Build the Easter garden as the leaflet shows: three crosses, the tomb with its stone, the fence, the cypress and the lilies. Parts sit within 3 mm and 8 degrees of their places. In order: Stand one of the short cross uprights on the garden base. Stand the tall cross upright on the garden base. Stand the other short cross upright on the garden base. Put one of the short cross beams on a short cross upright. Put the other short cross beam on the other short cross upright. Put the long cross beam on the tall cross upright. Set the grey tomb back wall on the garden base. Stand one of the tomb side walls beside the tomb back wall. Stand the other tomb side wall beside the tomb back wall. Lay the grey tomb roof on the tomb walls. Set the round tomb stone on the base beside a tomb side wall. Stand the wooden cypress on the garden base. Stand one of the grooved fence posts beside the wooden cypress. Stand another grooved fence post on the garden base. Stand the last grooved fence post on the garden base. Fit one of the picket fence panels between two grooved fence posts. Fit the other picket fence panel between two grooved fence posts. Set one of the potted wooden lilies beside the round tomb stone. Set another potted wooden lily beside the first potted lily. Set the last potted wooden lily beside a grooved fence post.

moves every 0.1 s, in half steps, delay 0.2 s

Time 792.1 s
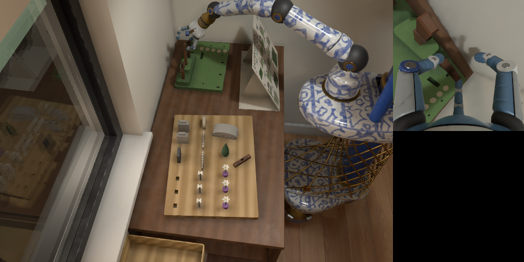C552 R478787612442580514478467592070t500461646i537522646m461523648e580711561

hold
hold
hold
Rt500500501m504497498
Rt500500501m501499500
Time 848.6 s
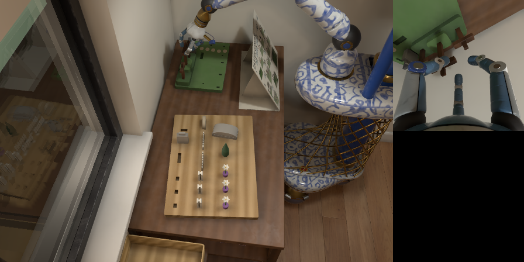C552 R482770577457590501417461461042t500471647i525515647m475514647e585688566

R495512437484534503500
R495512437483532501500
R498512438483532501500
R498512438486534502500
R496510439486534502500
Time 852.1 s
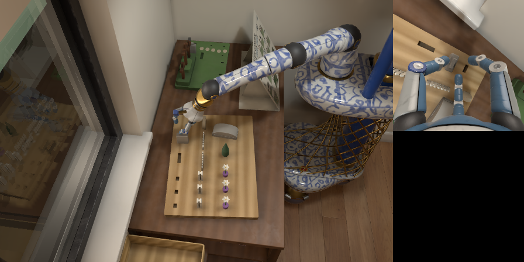C552 R477791481451587502504500600042t500471647i525515647m475514647e583721506

R500556500
R500562500m499500500
R500554500
R500536500
hold
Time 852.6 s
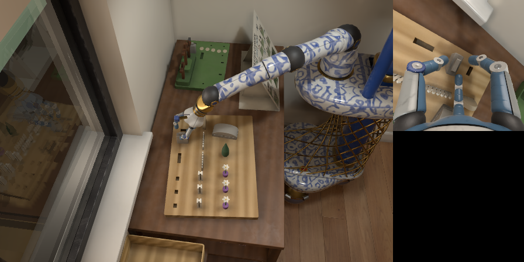C552 R477802481451587501504501600045t500470647i526515647m474515647e582726505

R501504502
hold
R500500500
Rt500510500i494496500m506496500
Rt500511500
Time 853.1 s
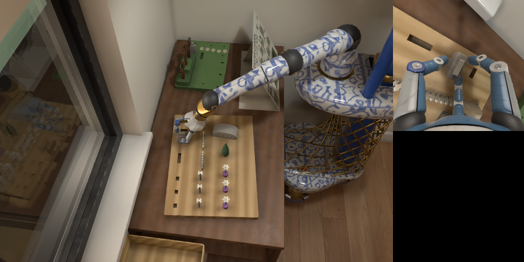C552 R477807481450587501503501600045t500470647i526516647m474515647e582728505

Rt500509500
Rt500505500i497498500m503498500
Rt500508499i496496499m505497499
Rt500510497i494495498m506496498
Rt500512496i494494497m506495497
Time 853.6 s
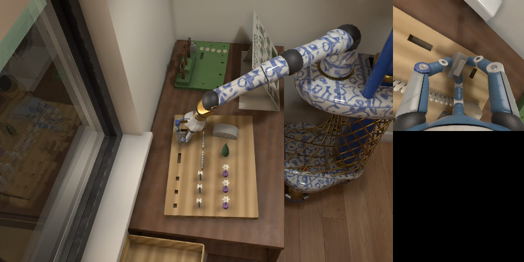C552 R477807481450587501503501600032t500478648i521513647m478513647e581728505

Rt500513494i494492496m506493496
Rt500513493i494490496m504492496
Rt500514491i495489496m503491496
hold
hold
hold
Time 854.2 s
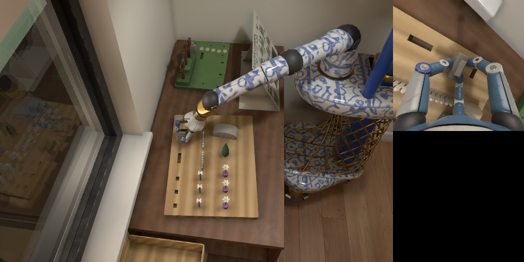C552 R477807481450587501503501600027t500480647i519513646m482513646e581728505

hold
hold
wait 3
R502486499
R502472499
R502462504502500499500
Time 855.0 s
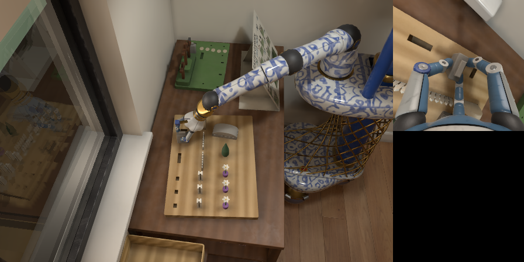C552 R477807481450587501503501600027t500480646i519512646m482513645e581728505

R505460511
R514466533
R527472558500502500500
R539480581
R544484594501504497500
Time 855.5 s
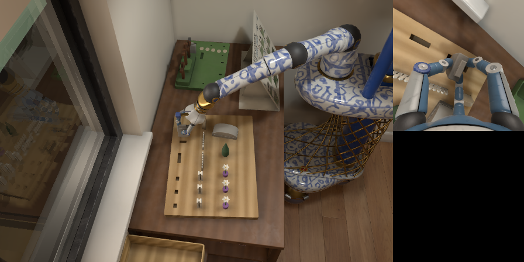C552 R479798485450587502503500600027t500480646i519512646m482512645e584720505

R547486600
R545486602501504497500
R543486606502504499500
R539488607502504499500
R536490606
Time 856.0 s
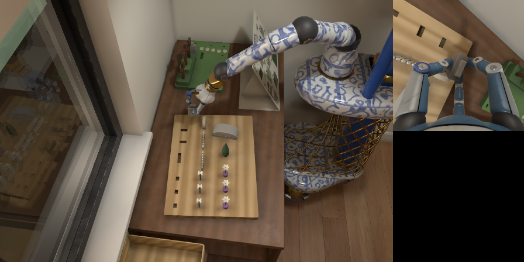C552 R490794511451587503506500600027t500480646i519512646m482512645e590698512

R534490607501504497500
R531490609
R526490608502504499500
R523490610502504499500
R519488611501504497500
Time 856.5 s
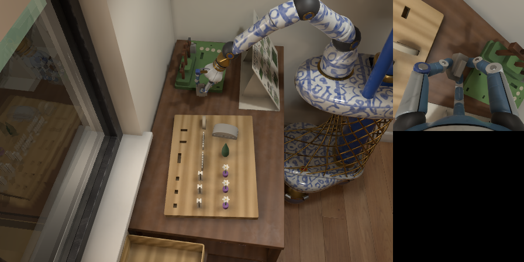C552 R499791540451587506509499600027t500480646i519512646m482513645e591685529

R513488612501504497500
R510488611
R506490611502502499500
R500488613502504499500
R495490611
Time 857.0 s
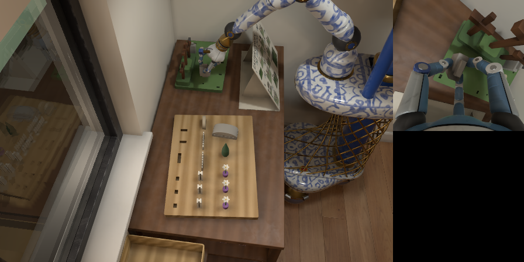C552 R502788569452587508512497599027t500480646i519512646m482513645e592679548

R493490612503504501500
R488488611
R484488611
R480488611500504500500
R480490611
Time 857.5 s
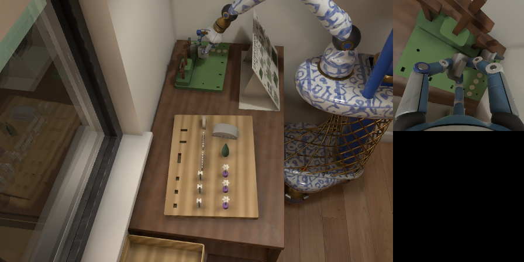C552 R500785599452587511515496599027t500480646i519512646m482513645e591682565

R477490610503504501500
R474492609
R472498608503502501500
R471508606501504502500
R474524592
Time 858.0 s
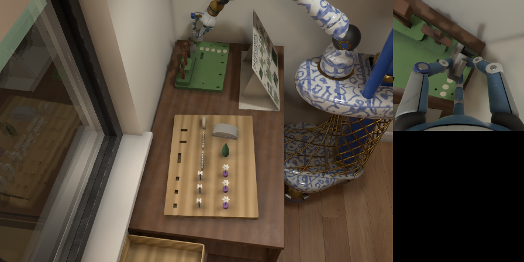C552 R493783628453587513517495598027t500480646i519512646m482513645e586692580

R480540571
R486558545503502501500
R492572523
R494562507
R498542501
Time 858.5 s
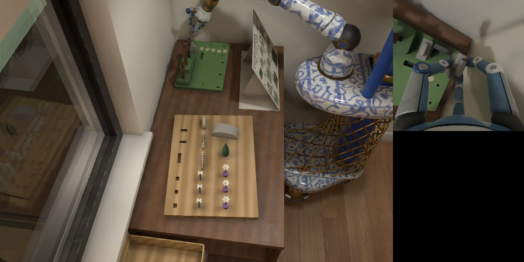C552 R488793647454588514519494598027t500480646i519512646m482513645e581712593

R500520500
R500506500501500502500
hold
hold
hold
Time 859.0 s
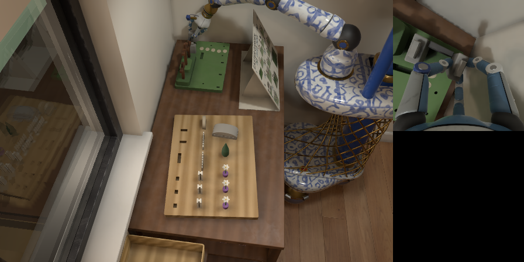C552 R487801648453587515520494598027t500480646i519512646m482513645e579718594

R502502499499498503500
R502504499498496505500
R500508500498496505500
R500510500
R500510500499498503500
R500508500
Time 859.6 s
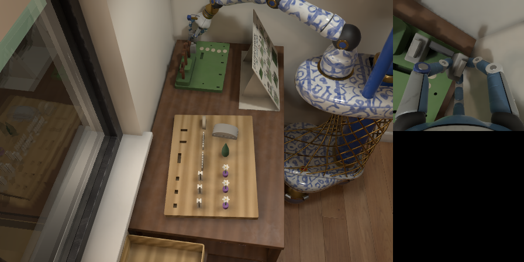C552 R488802648450586513518495598027t500480646i519512646m482513645e580718596

R500508500
R499510498
R500510500
R500510500
R500510500
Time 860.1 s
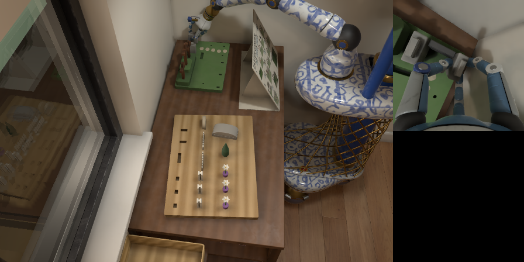C552 R487805648449585512517496598027t500480646i519512646m482512645e581719597

R500508500
R500506500
hold
hold
Rt500501501i501499500m499499501
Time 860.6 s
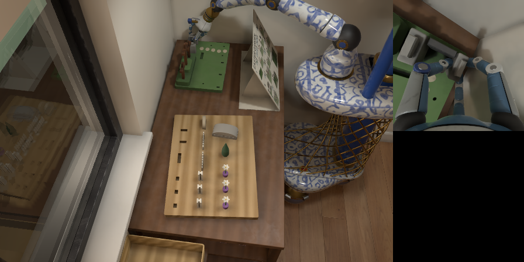C552 R488807648449585512517496598027t500480646i519512646m482513645e580721597

Rt500500501i499500500m500500501
Rt500499500i501500500m499500500
Rt500499499i501500500m499500500
Rt500499499i502500500m497501500
Rt500498499i503501500m497501500
R500500500t500497500i504501500m496501500
Rt500498500i503501500
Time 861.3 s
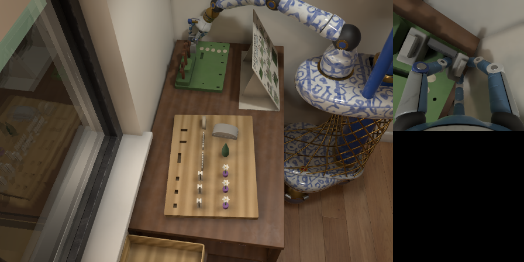C552 R487807648449585512517496598032t500477646i520514647m480514646e580721597

Rt500498500m499500500
Rm501500500
hold
Rt500499500i501500500m499500500
Rt500498501
Rm498500501
Rm498500501
R500492500i501499500
R501480502
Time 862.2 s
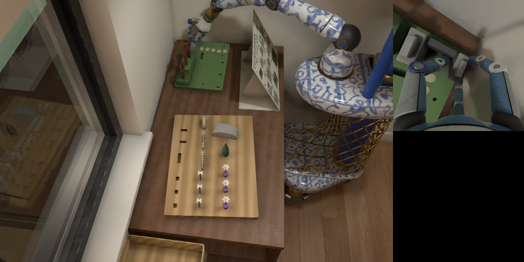C552 R487807648449585512517496598040t500472647i524515647m477515646e580721597

R502462504
R501444502
R502436499
R503442497500498500500
R503458488504492498500
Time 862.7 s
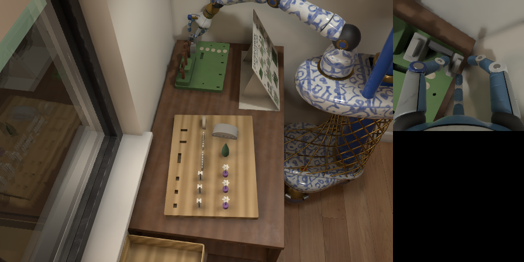C552 R488800648449585512517496598041t500472647i525514647m476515647e581716597

R506476474507486495500
R508488457508478492500
R512490447509470492500
R514490442511466491500
R515490437512464488500
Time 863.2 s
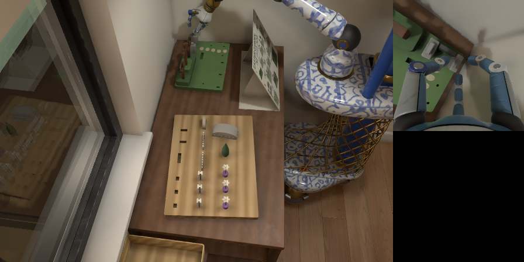C552 R489790643450586511507492599041t500472647i525514647m476515647e583707593

R513492438511464489500
R513492438511464491500
R516492439509464492500
R515490437509464492500
R514492440509464492500
